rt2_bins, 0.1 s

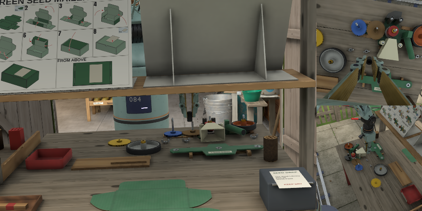R 692 230 979, -2 0 -100, 0 100 0, 18. Camera 2398 171 1363, -98 -3 -21, -2 100 -5

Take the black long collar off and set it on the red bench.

0 137 127 119 128 128 128 255
